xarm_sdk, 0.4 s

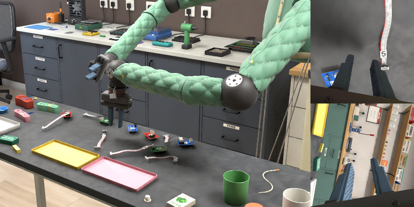R 918 -116 1004, 45 89 2, -39 18 90, 29. L 832 100 861, 7 0 -100, 88 -47 7, 29. Camera 943 1724 1521, -15 -93 -34, -99 16 0
right.set_servo_cartesian([917.8, -116.5, 1004.3, 88.9, 25.6, 152.7])
right.set_gripper_position(223)
left.set_servo_cartesian([831.7, 99.6, 860.5, 176.3, -1.9, 62.3])
left.set_gripper_position(223)

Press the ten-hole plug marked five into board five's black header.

right.set_servo_cartesian([918.3, -117.2, 1000.8, 89.0, 66.3, 155.8])
left.set_servo_cartesian([873.2, 57.1, 858.0, 180.6, 2.2, 77.5])
